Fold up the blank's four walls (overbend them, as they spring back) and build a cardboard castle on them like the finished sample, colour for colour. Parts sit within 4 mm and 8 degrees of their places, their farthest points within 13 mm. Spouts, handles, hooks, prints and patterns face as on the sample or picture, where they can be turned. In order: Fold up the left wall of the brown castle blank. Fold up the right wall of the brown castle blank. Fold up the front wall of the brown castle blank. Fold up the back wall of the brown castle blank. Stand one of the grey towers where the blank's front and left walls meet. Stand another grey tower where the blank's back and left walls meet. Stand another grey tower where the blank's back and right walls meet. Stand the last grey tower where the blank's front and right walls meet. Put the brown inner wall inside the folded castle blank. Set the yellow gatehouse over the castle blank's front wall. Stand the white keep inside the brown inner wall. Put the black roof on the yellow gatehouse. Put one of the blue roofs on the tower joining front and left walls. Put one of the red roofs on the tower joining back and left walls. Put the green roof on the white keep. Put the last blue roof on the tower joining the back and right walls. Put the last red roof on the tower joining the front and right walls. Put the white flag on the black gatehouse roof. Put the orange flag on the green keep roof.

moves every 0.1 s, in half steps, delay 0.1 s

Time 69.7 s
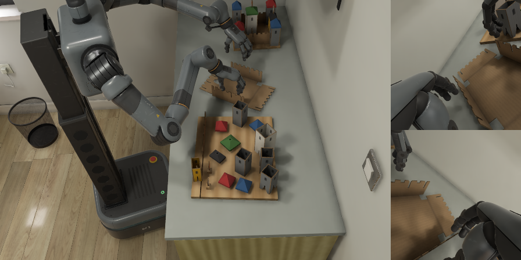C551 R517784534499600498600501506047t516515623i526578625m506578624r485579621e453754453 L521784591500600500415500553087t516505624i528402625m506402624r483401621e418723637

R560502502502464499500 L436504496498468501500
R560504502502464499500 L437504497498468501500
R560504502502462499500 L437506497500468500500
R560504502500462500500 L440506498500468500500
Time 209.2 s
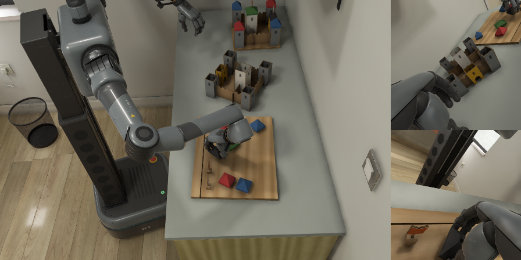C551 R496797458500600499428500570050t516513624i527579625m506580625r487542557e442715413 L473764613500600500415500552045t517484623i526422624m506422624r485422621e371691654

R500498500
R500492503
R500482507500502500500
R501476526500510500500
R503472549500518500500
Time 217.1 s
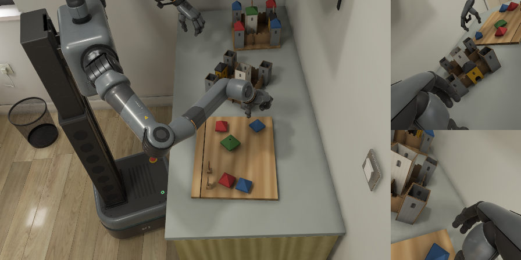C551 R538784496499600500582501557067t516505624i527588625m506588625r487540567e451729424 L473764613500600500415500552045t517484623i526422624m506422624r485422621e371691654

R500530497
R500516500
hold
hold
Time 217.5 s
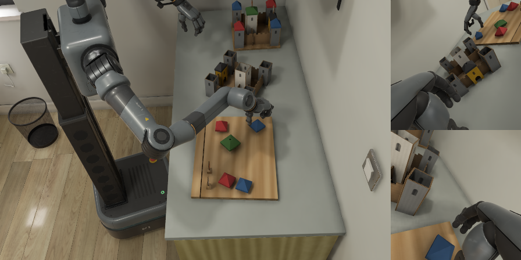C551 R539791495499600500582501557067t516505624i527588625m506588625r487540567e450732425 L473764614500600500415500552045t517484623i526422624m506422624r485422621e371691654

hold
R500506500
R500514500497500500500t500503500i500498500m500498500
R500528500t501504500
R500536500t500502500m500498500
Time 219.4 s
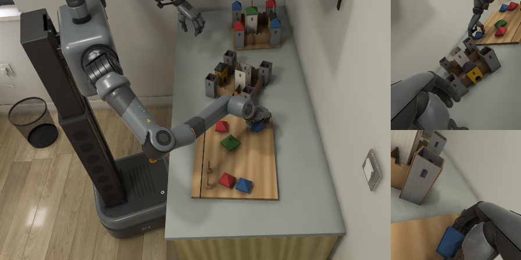C551 R539803495500600499582501557046t517515624i526577625m506577625r487540566e449737428 L473764614500600500415500552045t517484623i526422624m506422624r485422621e371691654

Rt501509499i500497500m500497499r500500497
Rt500512499i500496500m500496499
Rt500510499r500500497
R500494500t500511499i500493499m500494499r500500497
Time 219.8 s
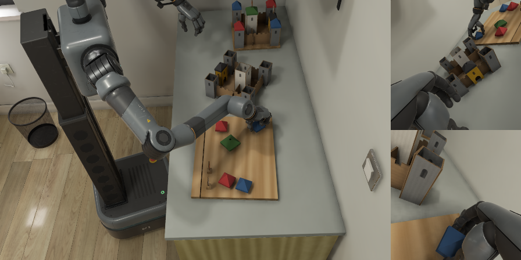C551 R539803495500600499582501557045t517516624i526578625m506578625r487540564e449737428 L473764613500600500415500552045t517484623i526422624m506422624r485422621e371691654

R500488500r500500497
R500478500r500500497
R500472500t501511498r500500497
R499476498
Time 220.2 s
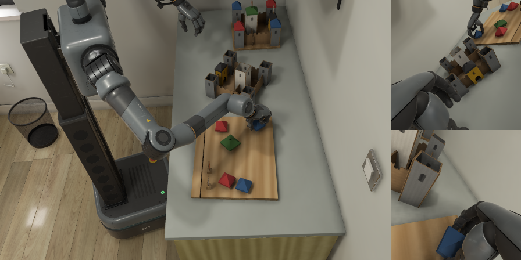C551 R539800495500600499582501557045t516516624i526577625m506577625r487540560e449736428 L473764614500600500415500552045t517484623i526422624m506422624r485422621e371691654

R498484501r500501498
R500492500
hold
Rr500501499
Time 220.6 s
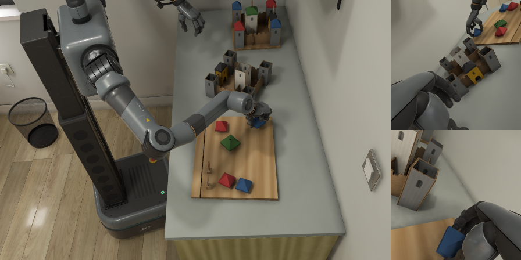C551 R539797495500600499582501557044t516516623i526577625m506577625r487542557e450735427 L473764614500600500415500552045t517484623i526422624m506422624r485422621e371691654

hold
R500498500
R498488501
R498476501
R498454504
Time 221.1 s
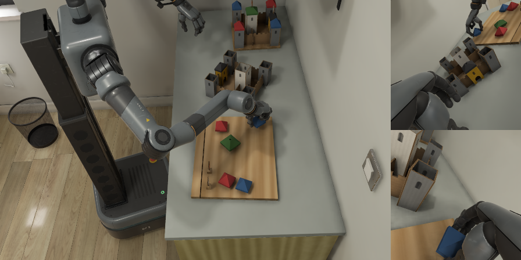C551 R539796495500600499582501557044t516516623i526577625m506577625r487542557e450734427 L473764613500600500415500552045t517484623i526422624m506422624r485422621e371691654

R496436512500498500500
R492422530500496500500
R487418548500494500500
R483426570500492500500
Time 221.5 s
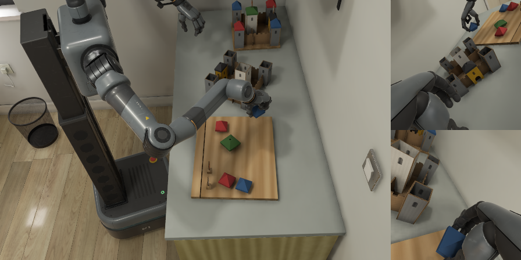C551 R537779501500600499581501559044t516516623i526577625m506577625r487542557e452729426 L473764613500600500415500552045t517484623i526422624m506422624r485422621e371691654

R479444585501488502500e536494531
R477464599501488502500e540502543
R476476605500486500500
R475484608502486499500
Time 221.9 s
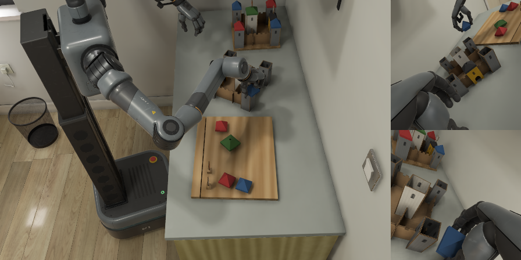C551 R534771518499600499576501565044t516516623i526577625m506577625r487542557e458729431 L473764613500600500415500552045t517484623i526422624m506422624r485422621e371691654

R474486609503486500500
R472486607501486502500t502511499r500501500
R474486606500486500500
R474486606502486499500
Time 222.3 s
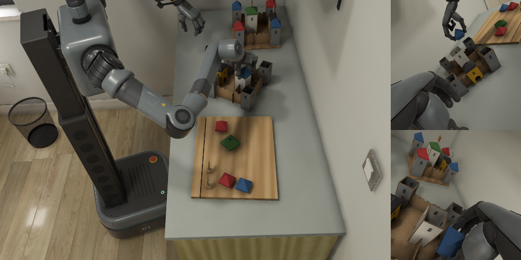C551 R528768542499600499569501572045t517516623i526577625m506577625r486543557e466732445 L473764614500600500415500552045t517484623i526422624m506422624r485422621e371691654

R475486608502488499500
R474486606502488499500
R472486607502486499500
R474488606502486499500
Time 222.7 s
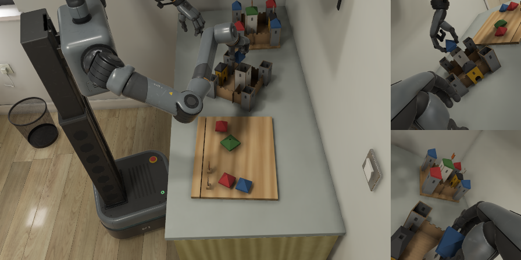C551 R523765565500600500562500579045t517516624i526577625m506577625r486543557e473733462 L473764614500600500415500552045t517484623i526422624m506422624r485422621e371691654

R476494605503488500500
R478512594501488502500
R481532577500490500500
R487548551502494499500
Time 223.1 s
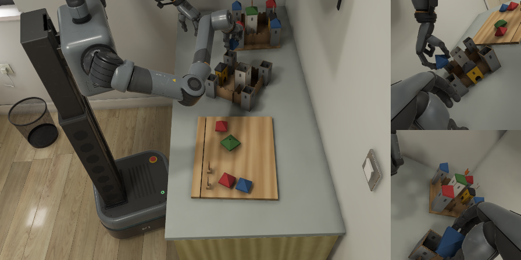C551 R519766586499600500554501584044t517516624i526577625m506577625r486543557e475731480 L473764614500600500415500552045t517484623i526422624m506422624r485422621e371691654

R492556527
R499548508502498499500e493512507
R501532502e497506500
R502514499
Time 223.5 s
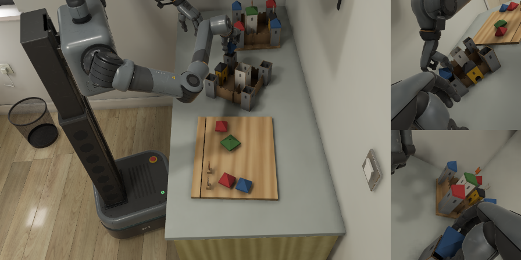C551 R517776592499600500552500586044t517516624i526577625m506577625r486543557e473734487 L473764614500600500415500552045t517484623i526422624m506422624r485422621e371691654

hold
hold
hold
R502506499
R502512499
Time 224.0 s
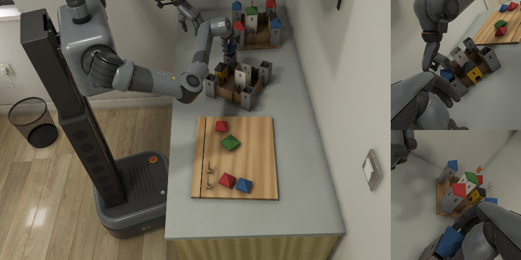C551 R517778592500600501552500586044t517516624i526577625m506577625r486543557e473734487 L473764614500600500415500552045t517484623i526422624m506422624r485422621e371691654

R499516498
R499516498
R500516500
R500514500
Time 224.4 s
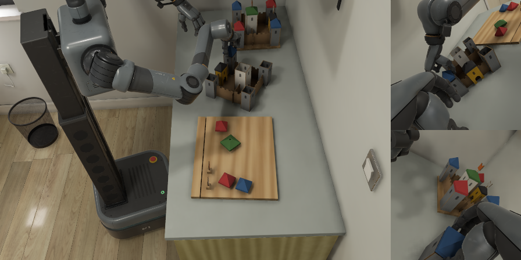C551 R518781592500600501552500586044t517516624i526577625m506577625r486543557e472735487 L473764614500600500415500552045t517484623i526422624m506422624r485422621e371691654

R499514498
R499514498t500511499
hold
hold
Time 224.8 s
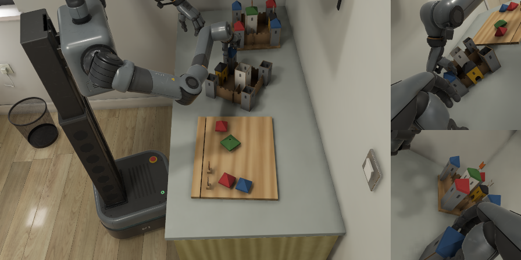C551 R518782591500600501552499586044t517516624i526577625m506577625r486543557e472736487 L473764613500600500415500552045t517484623i526422624m506422624r485422621e371691654

hold
R500500500
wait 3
Rt500507499i500497499m500497499
Rt500501500i500499500m500499500
Rt500499500i500501500m500501500
Rt500499500i500502500m500502500
Rt500498500i500502500m500502500
Rt500497500i500503500m500503500
Rt500494500i501506500m500506500r500499503
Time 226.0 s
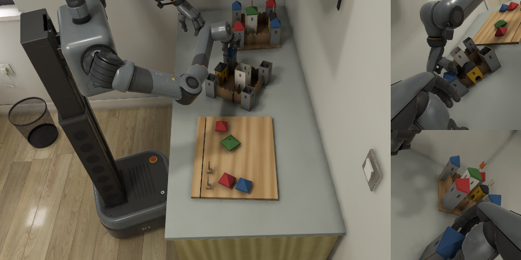C551 R518783592500600501552500586050t516513624i527579625m506579625r486543557e472736487 L473764614500600500415500552045t517484623i526422624m506422624r485422621e371691654

Rt500496500r500499505
Rm500504500r500499505
Rr500499505
R500496500t501498500i500502500m500502500r500499504
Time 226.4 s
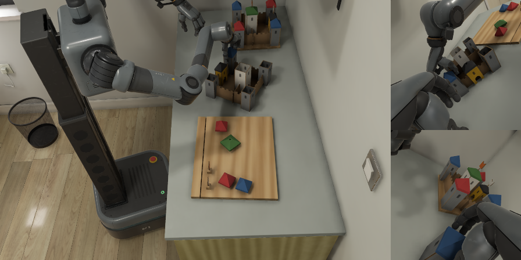C551 R518783592500600501552500586059t516509624i527584625m506585625r487542562e472736487 L473764614500600500415500552045t517484623i526422624m506422624r485422621e371691654

R499490498r500499504
R498478497
R499460491500498500500
R497444482t500498500i500502500m500502500
